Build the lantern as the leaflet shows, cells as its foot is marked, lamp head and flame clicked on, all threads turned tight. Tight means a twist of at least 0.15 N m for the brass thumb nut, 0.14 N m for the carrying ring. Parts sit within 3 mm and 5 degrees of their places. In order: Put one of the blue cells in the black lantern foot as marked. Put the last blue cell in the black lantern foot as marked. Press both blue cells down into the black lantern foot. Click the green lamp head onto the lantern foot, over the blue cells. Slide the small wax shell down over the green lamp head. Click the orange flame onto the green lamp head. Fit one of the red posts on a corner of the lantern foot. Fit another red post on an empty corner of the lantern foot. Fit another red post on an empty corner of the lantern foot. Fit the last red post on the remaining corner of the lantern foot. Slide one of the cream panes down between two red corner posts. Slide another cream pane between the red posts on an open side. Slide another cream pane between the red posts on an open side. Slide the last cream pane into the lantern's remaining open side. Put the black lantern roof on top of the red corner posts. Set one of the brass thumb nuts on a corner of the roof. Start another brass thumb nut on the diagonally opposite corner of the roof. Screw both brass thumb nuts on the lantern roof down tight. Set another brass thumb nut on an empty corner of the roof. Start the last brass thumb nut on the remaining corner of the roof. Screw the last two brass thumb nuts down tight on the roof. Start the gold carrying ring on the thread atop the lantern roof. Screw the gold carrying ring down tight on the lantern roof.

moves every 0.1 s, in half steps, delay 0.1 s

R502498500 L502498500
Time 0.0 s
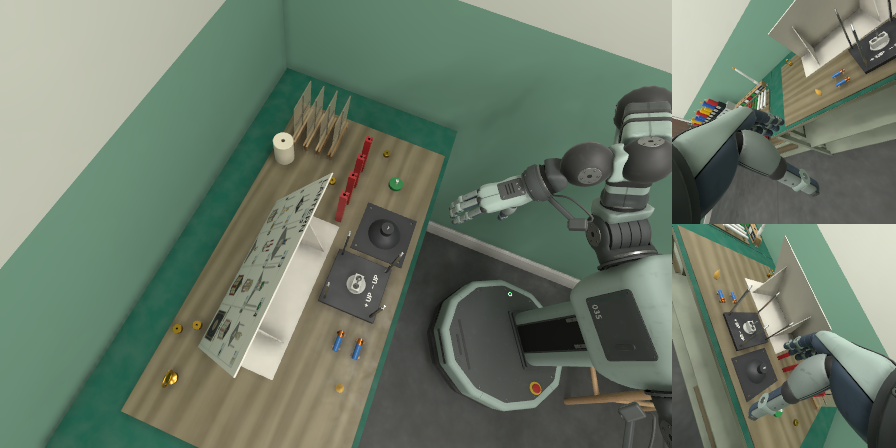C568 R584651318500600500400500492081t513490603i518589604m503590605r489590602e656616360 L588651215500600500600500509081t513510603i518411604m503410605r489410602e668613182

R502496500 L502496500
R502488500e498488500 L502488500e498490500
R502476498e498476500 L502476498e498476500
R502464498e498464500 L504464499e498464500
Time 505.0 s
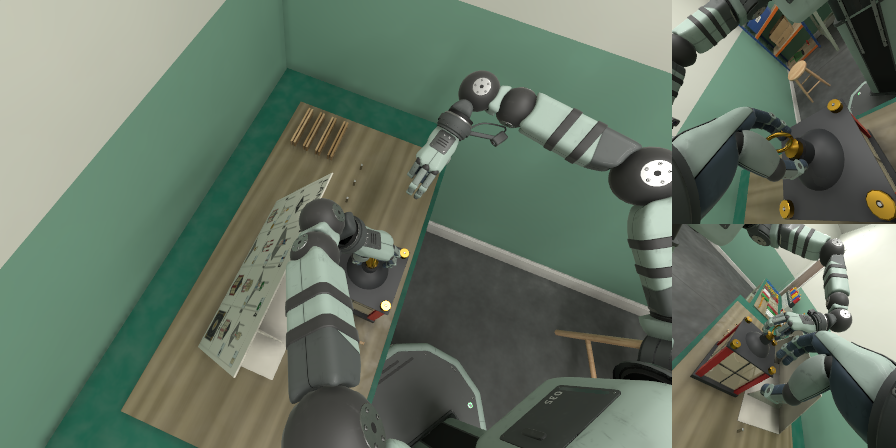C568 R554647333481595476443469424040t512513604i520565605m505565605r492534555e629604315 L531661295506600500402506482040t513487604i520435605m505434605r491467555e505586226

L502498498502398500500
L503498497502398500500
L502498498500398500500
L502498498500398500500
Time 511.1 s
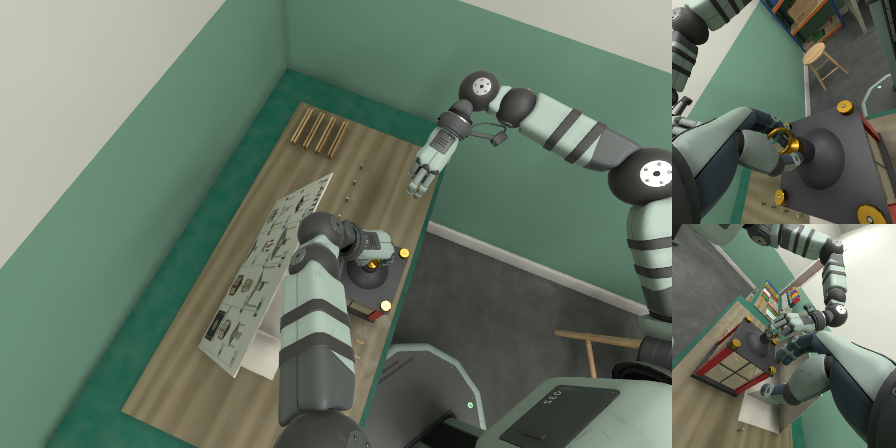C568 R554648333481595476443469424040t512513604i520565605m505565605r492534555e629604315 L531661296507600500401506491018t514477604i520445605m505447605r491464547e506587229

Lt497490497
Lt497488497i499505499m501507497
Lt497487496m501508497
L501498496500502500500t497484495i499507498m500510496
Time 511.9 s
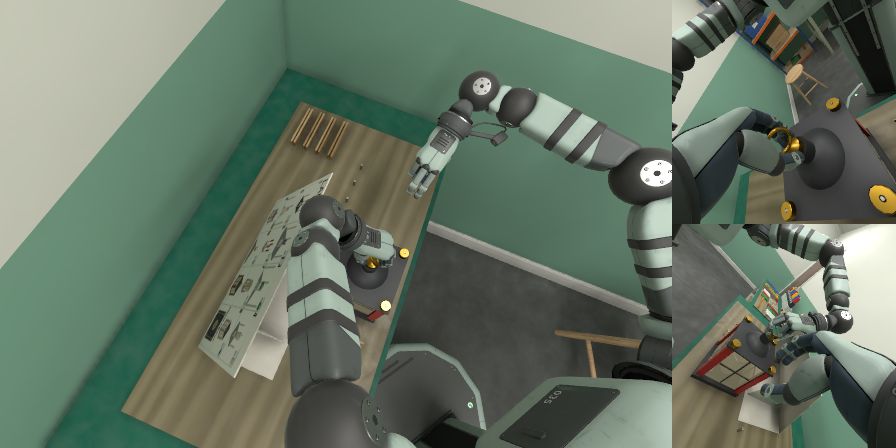C568 R554647333481595476443469424040t512513604i520565605m505565605r492534555e629604315 L531661296506600499401507508018t515477604i520445605m505447605r491464547e508589233

L501498496500526500500
L501498496500522500500
hold
L501498494500506500500t495479492
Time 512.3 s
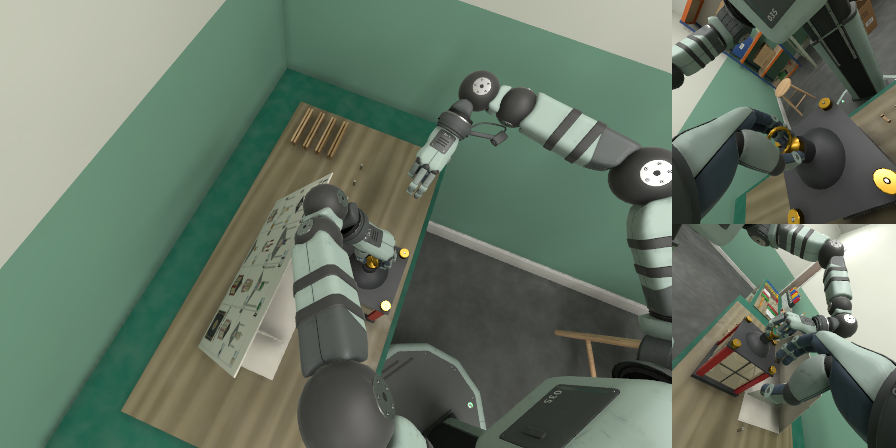C568 R554648333481595476443469424040t512513604i520565605m505565605r492534555e629604315 L531661296506600498403507524018t515477604i520445605m505447605r491464547e510591237

hold
hold
hold
L501498496t501480493
hold
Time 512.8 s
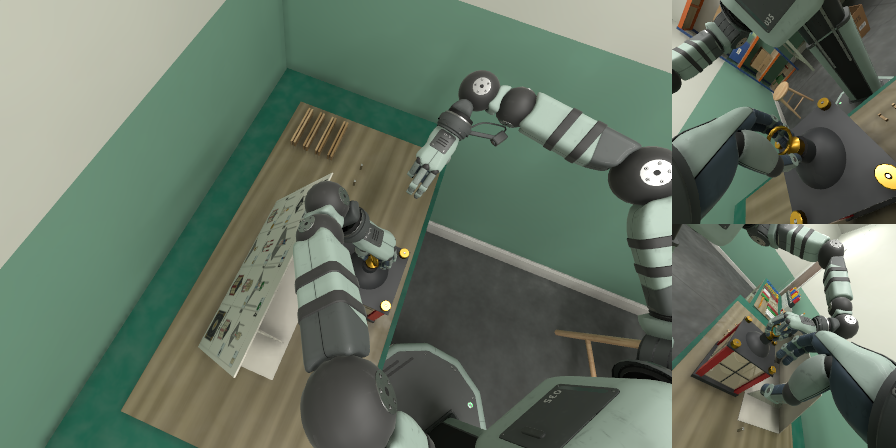C568 R554648333481595476443469424040t512513604i520565605m505565605r492534555e629604315 L531661296506600497404507526017t510476604i520445605m505448605r491464547e510591237

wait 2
L499498494t501488497i500506499m500507497
Lt500498500i500501500m500501500
L500498492t500501500i500499500m500499500
hold
Lt500500499i500499500m500499500
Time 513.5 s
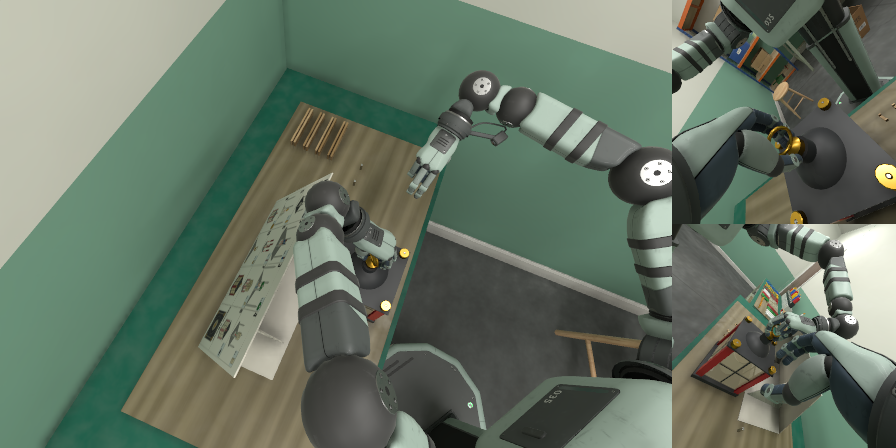C568 R555647333481595476443469424040t512513604i520565605m505565605r492534555e629604315 L531661296506600497404507526021t511478604i520444605m505447605r491464547e510591237

Li500498500m500499500
Lt500503500i500496500m500496500
Lt501507500i500492500m500490499r500501503
Lt502510500i500491500m500488499r500501504
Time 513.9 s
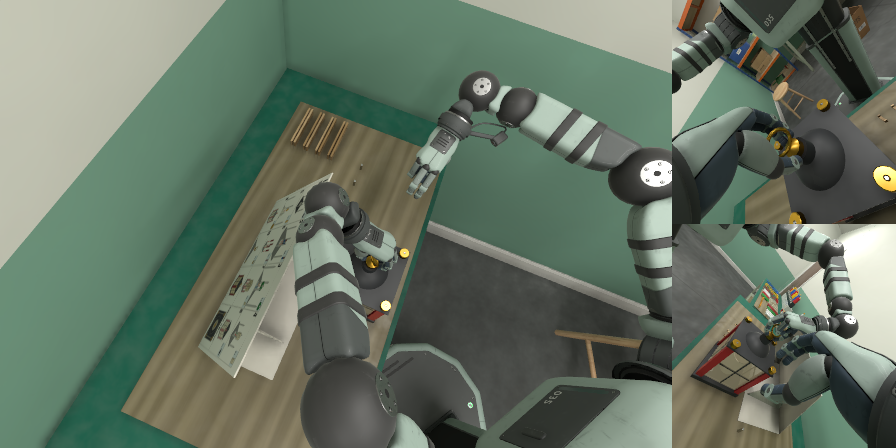C568 R554647333481595476443469424040t512513604i520565605m505565605r492534555e629604315 L531661295506600497404507526025t510480604i520441605m505443606r491464547e510591237

Lt502506500i500494500m500492499r500501504
Li500498500m500497500r500501505
Lr500501504
L500498498502498500500r500501504
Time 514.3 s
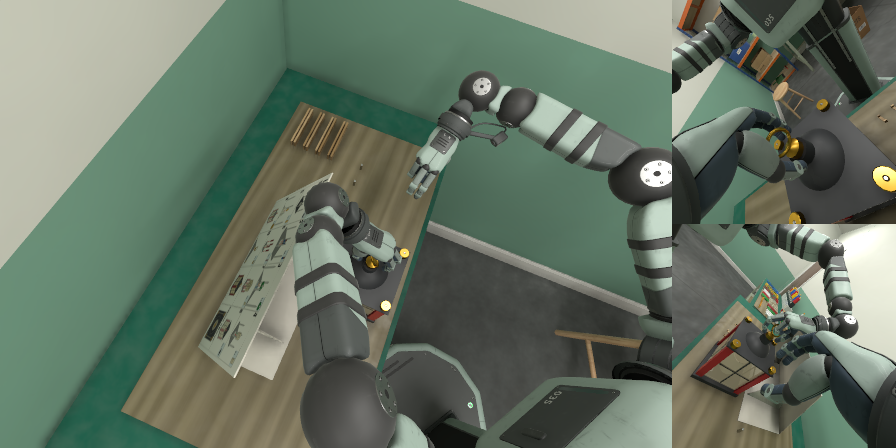C568 R554647333481595476443469424040t512513604i520565605m505565605r492534555e629604315 L531661295506600497404507526041t512487604i520434605m505434605r491465552e510591237

L500498498502494500500
L501498496500484500500
L501498496500466500500
L501498496500450500500
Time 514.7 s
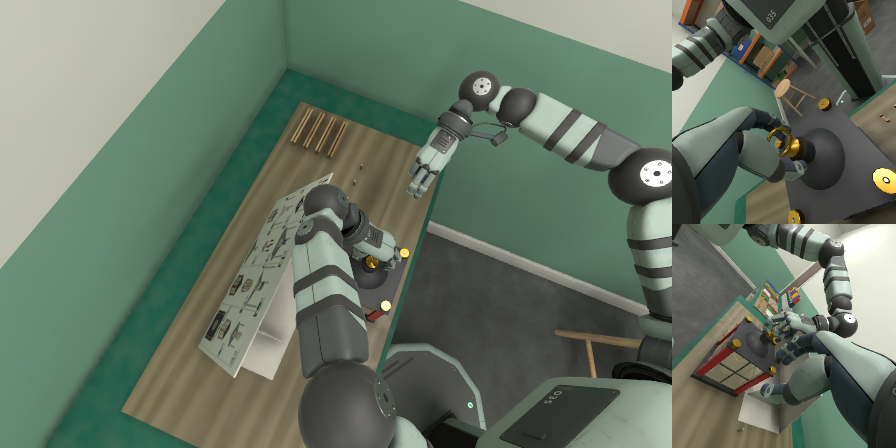C568 R554647333481595476443469424040t512513604i520565605m505565605r492534555e629604315 L531661296506600498402506517041t512488604i520434605m505434605r491466555e508589234

L501498496500440500500
L501498496500436500500
L500498498500428500500
L500498498500428500500
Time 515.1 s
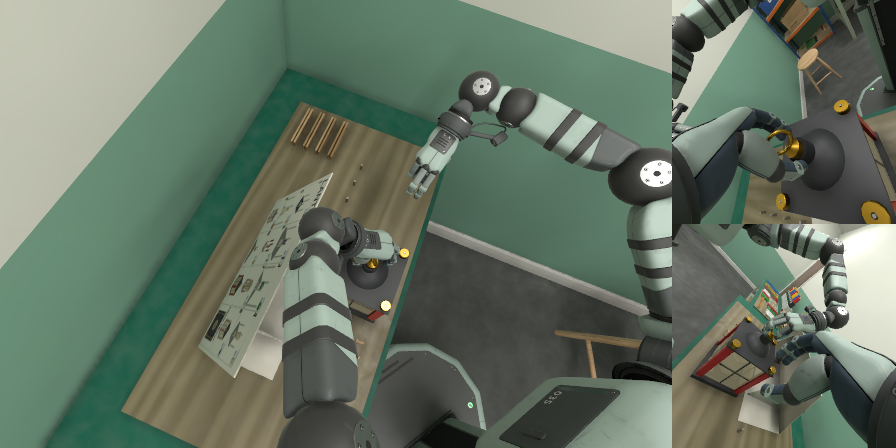C568 R554647333481595476443469424040t512513604i520565605m505565605r492534555e629604315 L531661295506600501404506474041t512488604i520434605m505434605r491466555e504584223

L501498496502444500500
L500498498502464500500
hold
L502500498500496500500
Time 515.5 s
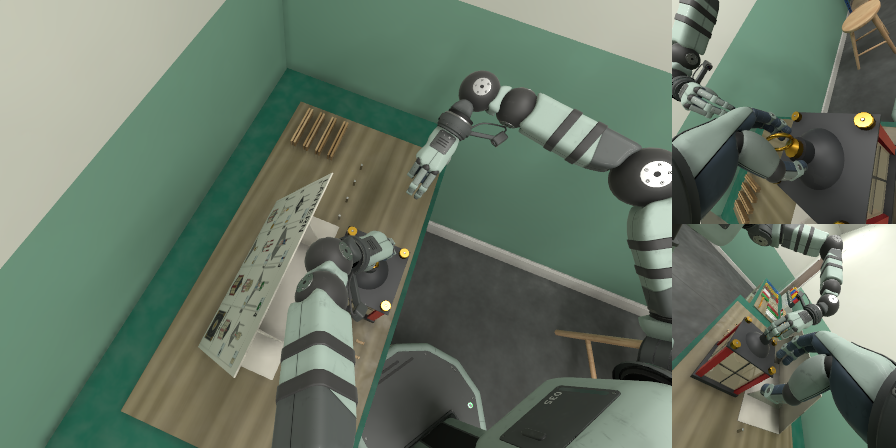C568 R554647333481595476443469424040t512513604i520565605m505565605r492534555e629604315 L531661295505600504419506441041t512488604i520434605m505434605r491466555e502582217

hold
L500498498
Lt501497500i500503500m500502500
L500500498t501494500i500506500m500506500
L500502498t500491500i500509500m500509500
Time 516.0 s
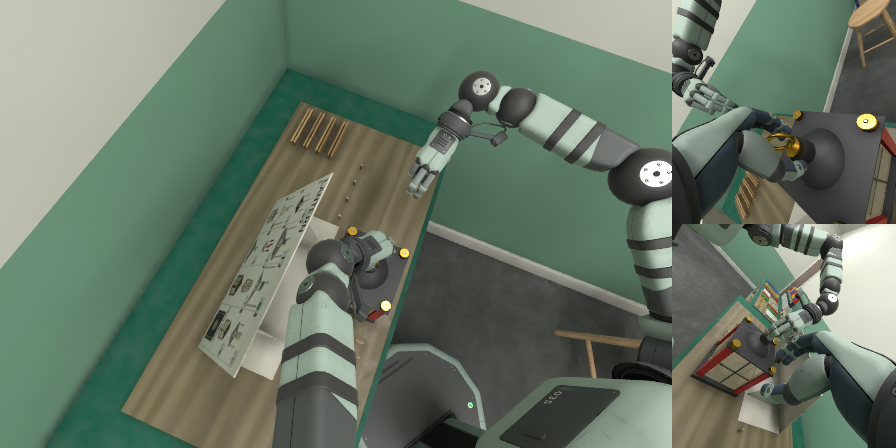C568 R554647333481595476443469424040t512513604i520565605m505565605r492534555e629604315 L530661295505600504419506441038t512486604i520436605m505435605r491466555e502582217

Lt500489500i500511500m500511500
Lt500497500i500502500m500501500
Lt501490498i499505499m500504499r500500498
L500500498t502483495i499508497m500506497
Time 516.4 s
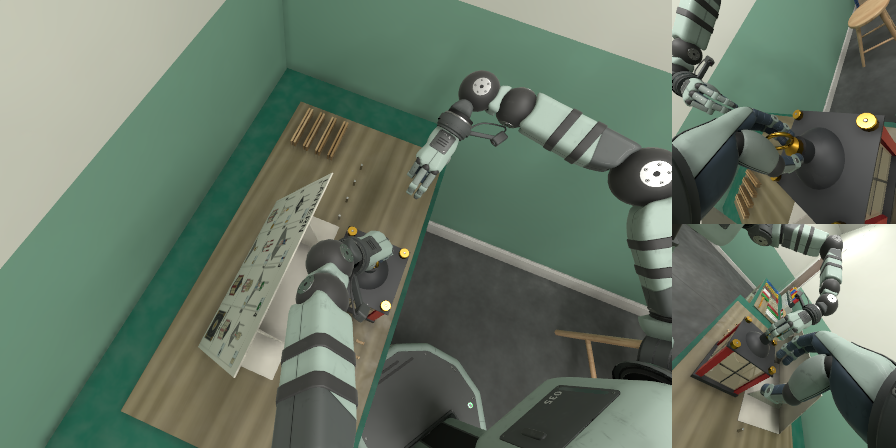C568 R554647333481595476443469424040t512513604i520565605m505565605r492534555e629604315 L530661295505600504419506441022t513478604i520443605m505443605r491466555e502582217

Lt502479493i499511496m499509496r500500497
L502500498500504500500i499512497m499509497
L502500498500510500500t501486496i498509498m500506498r500500498
L502500498500518500500r500500498
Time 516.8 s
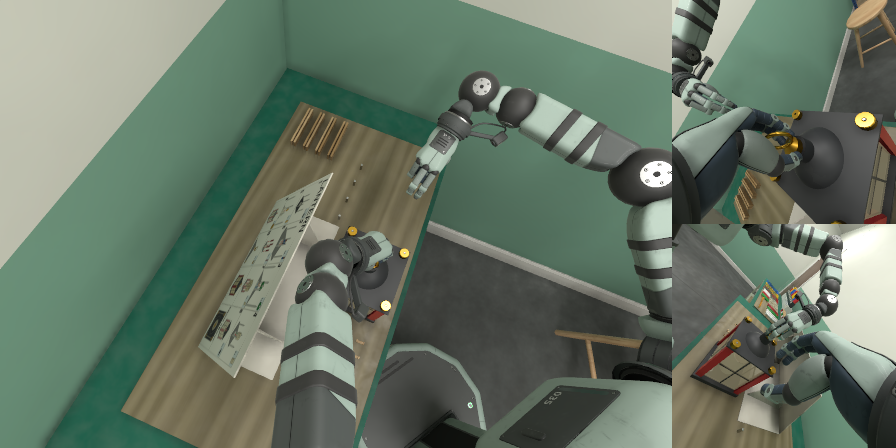C568 R554647333481595476443469424040t512513604i520565605m505565605r492534555e629604315 L530661295505600504418506444018t513476604i520445605m505445604r491466552e502582218

L502500498500528500500r500500498
L502502498500538500500t501485495r500500498
L502502498500546500500t500482494i499511497m500507498r500499498
L503500497500544500500t499480493r500499498
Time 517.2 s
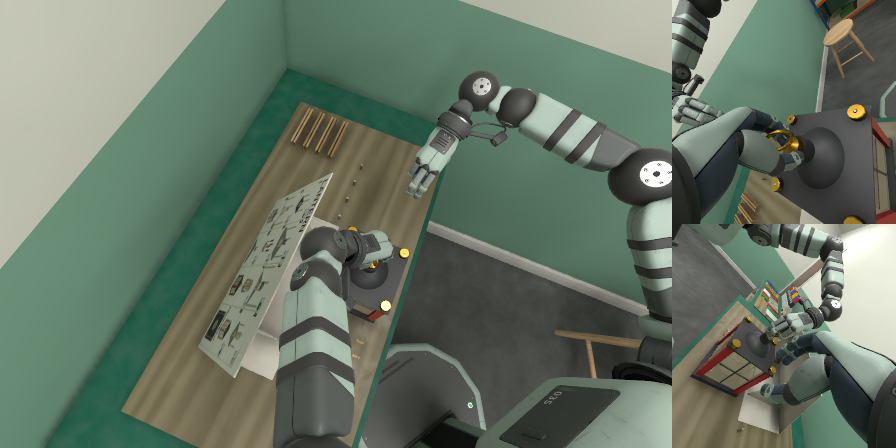C568 R554647333481595476443469424040t512513604i520565605m505565605r492534555e629604315 L530661296506600502406506466018t516476604i519444605m505446604r491466549e504584223

L503500497500530500500t497479492i499513496m500507497r500499498
L503502495500516500500t495479492
L501502494500508500500r500499499
hold
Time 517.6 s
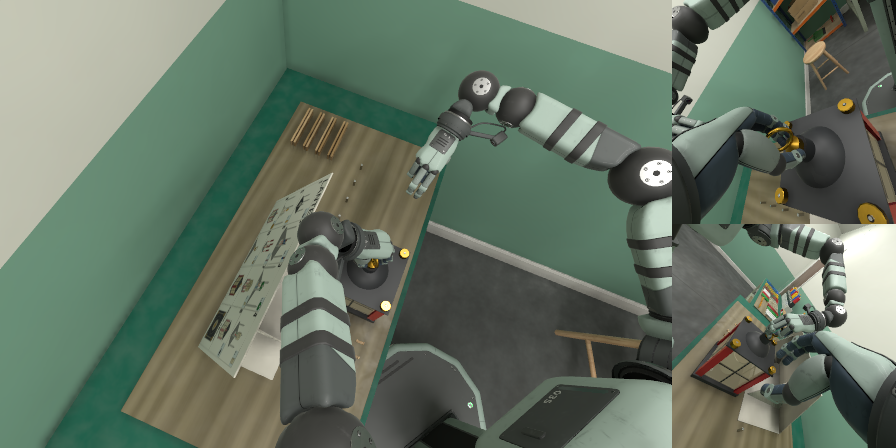C568 R554647333481595476443469424040t512513604i520565605m505565605r492534555e629604315 L530661296506600501402506480018t518475604i520444605m505447604r491465547e505586226

Lt493480493
L503500495
hold
Lt492480492
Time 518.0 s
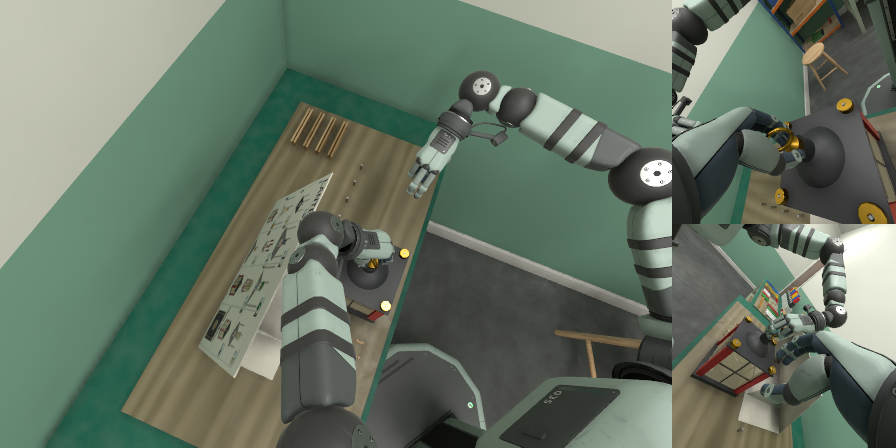C568 R554647333481595476443469424040t512513604i520565605m505565605r492534555e629604315 L530661296506600501402506480018t517476604i520444605m505447604r491464547e505586226

hold
hold
L503500497500494500500t495487496i499508498m500504499
L503500497500488500500t500498500i500501500m500501500
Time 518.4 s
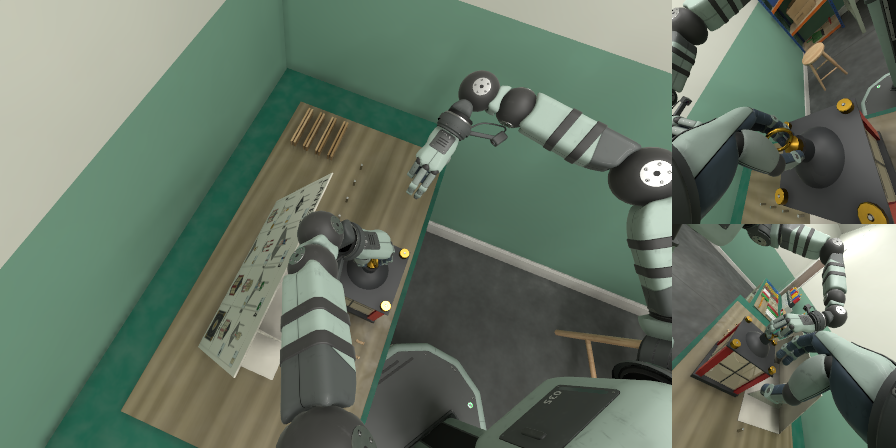C568 R554647333481595476443469424040t512513604i520565605m505565605r492534555e629604315 L530661296506600501403506479018t512476604i520444605m505447604r491464547e505586226

L503500495500486500500t504501500i500499500m500499500
L501498494500484500500
L501498494500484500500t503500500i500499500m500498500
L501494496500484500500t502500500i500499500e490502488
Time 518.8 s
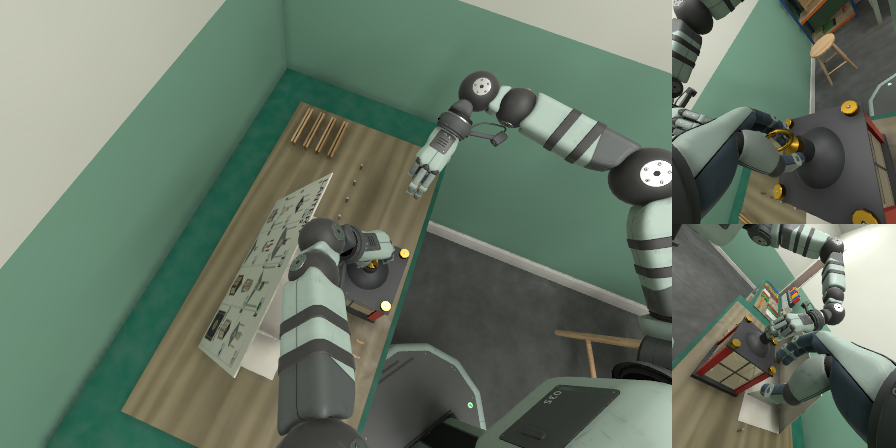C568 R554647333481595476443469424040t512513604i520565605m505565605r492534555e629604315 L530661296506600502405506468022t516478604i520442606m505445604r491464547e504584223

L501484496t501503500i500496500m500496500
L500472498500496500500t499508500i500493500m500490500r500501503
L504454499t498511500i500490500m500488501r500502505
L509440496t497509500i500492500m501490501r500502506
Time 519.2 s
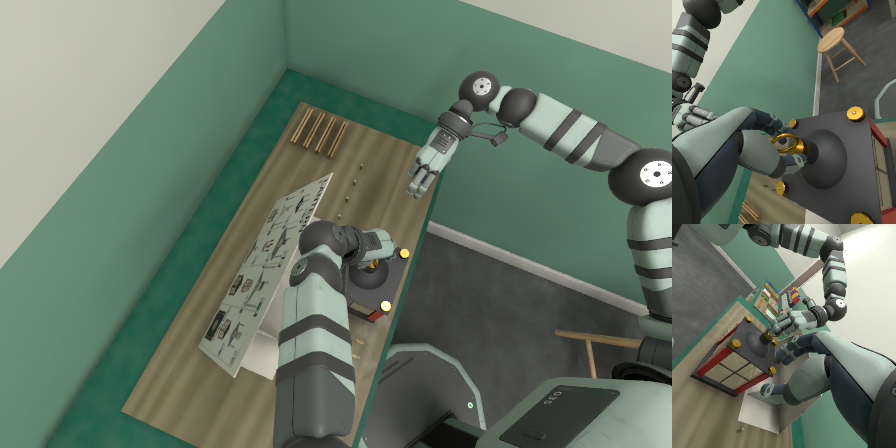C568 R554647333481595476443469424040t512513604i520565605m505565605r492534555e629604315 L531656295506600502407506464036t515485604i520436606m505436605r491465550e503583220

L532432485r500501505
L555432475t498503500
L563444473r500500502
L559460474
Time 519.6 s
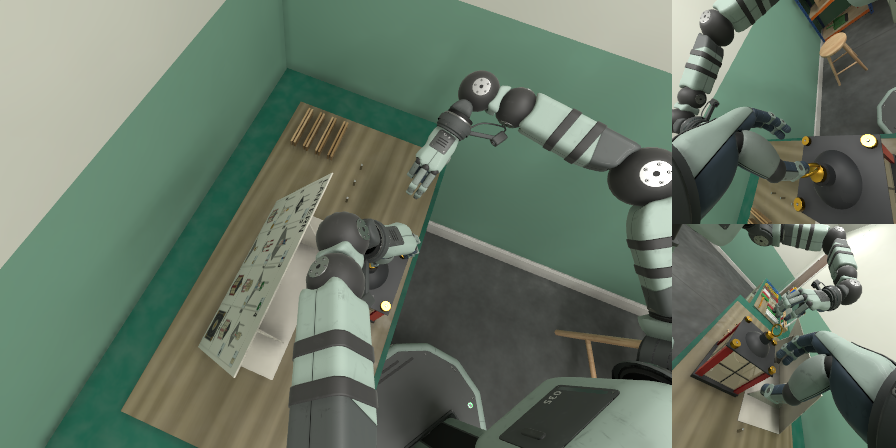C568 R554647333481595476443469424040t512513604i520565605m505565605r492534555e629604315 L540643292505600502407506464046t513490604i520431606m505431605r491466555e507575214

L546476479
L532484487
L516492493
hold
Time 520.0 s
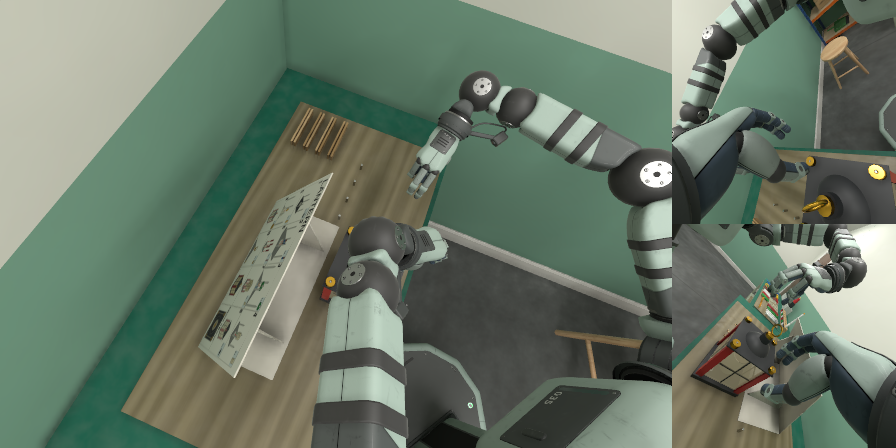C568 R554647333481595476443469424040t512513604i520565605m505565605r492534555e629604315 L547639289505600502407506464047t513491604i520431606m506431605r491466555e508573212

hold
hold
hold
hold
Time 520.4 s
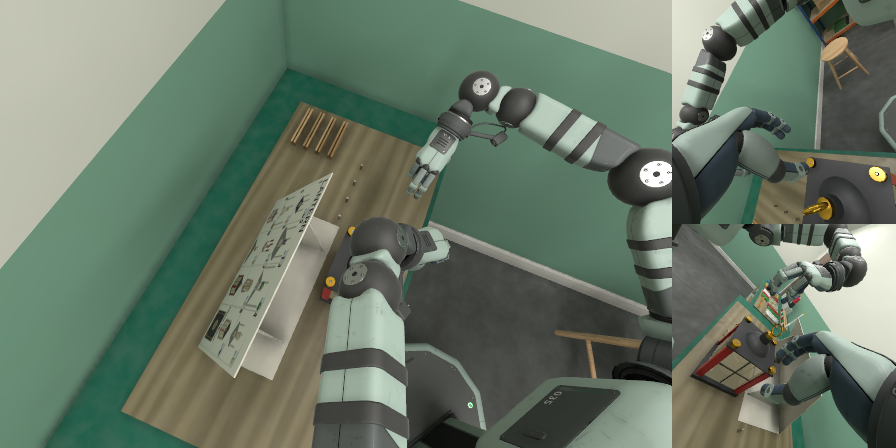C568 R554647333481595476443469424040t512513604i520565605m505565605r492534555e629604315 L547639289506600502407506464047t513491604i520431606m506431605r491466555e508573212

hold
hold
hold
hold
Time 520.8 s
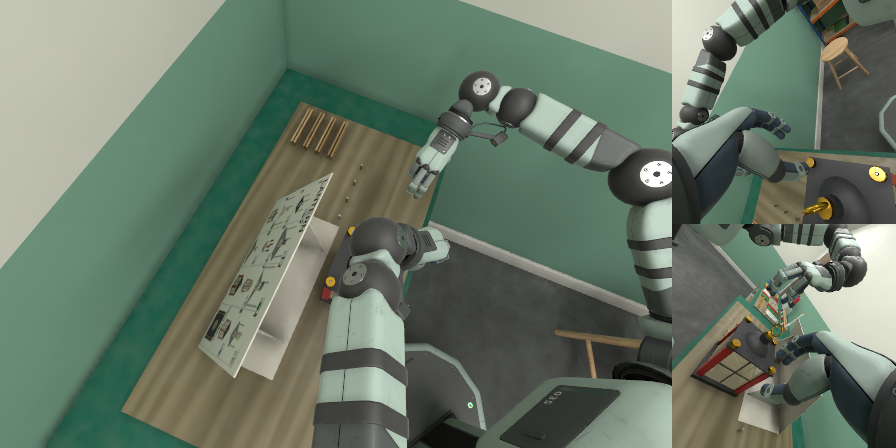C568 R554647333481595476443469424040t512513604i520565605m505565605r492534555e629604315 L547639289506600502407506464047t513491604i520431606m506431605r491466555e508573212

done
